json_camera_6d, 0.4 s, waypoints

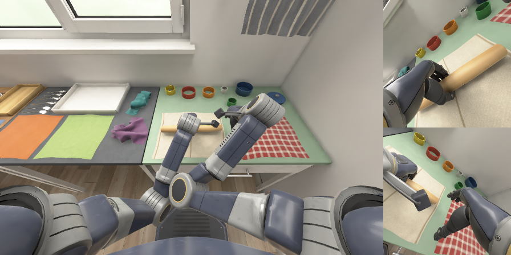R 166 -6 554, 0 61 79, 0 -79 61, 96, tips 15 -12 123, 21 106 124, 4 106 125, -13 107 122, -28 104 102. L 4 4 680, 0 54 84, 0 84 -54, 35, tips 15 -21 124, 20 -70 126, 4 -71 125, -12 -71 121, -28 -68 109. Base. Head 0 53. Camera 1379, 0 -60 -80
{"right": {"position": [0.166, -0.006, 0.554], "rotation": [-1.000, -0.001, 0.002, 0.002, -0.795, 0.607], "gripper": 0.096, "thumb": [0.015, -0.012, 0.123], "index": [0.021, 0.106, 0.124], "middle": [0.004, 0.106, 0.125], "ring": [-0.013, 0.107, 0.122], "little": [-0.028, 0.104, 0.102]}, "left": {"position": [0.004, 0.004, 0.680], "rotation": [1.000, 0.001, 0.004, 0.001, 0.843, -0.537], "gripper": 0.035, "thumb": [0.015, -0.021, 0.124], "index": [0.020, -0.070, 0.126], "middle": [0.004, -0.071, 0.125], "ring": [-0.012, -0.071, 0.121], "little": [-0.028, -0.068, 0.109]}, "base": [0.000, 0.000, 0.000], "head": [0.002, 0.919]}

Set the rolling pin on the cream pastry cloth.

{"right": {"position": [0.166, -0.006, 0.554], "rotation": [-1.000, -0.001, 0.001, 0.002, -0.795, 0.606], "gripper": 0.096, "thumb": [0.015, -0.012, 0.123], "index": [0.021, 0.106, 0.124], "middle": [0.004, 0.106, 0.125], "ring": [-0.013, 0.107, 0.122], "little": [-0.028, 0.104, 0.102]}, "left": {"position": [0.003, 0.009, 0.688], "rotation": [1.000, 0.010, -0.005, -0.012, 0.847, -0.532], "gripper": 0.020, "thumb": [0.014, -0.049, 0.116], "index": [0.020, -0.055, 0.121], "middle": [0.004, -0.065, 0.123], "ring": [-0.012, -0.068, 0.121], "little": [-0.028, -0.067, 0.109]}, "base": [0.000, 0.000, 0.000], "head": [0.003, 0.918]}
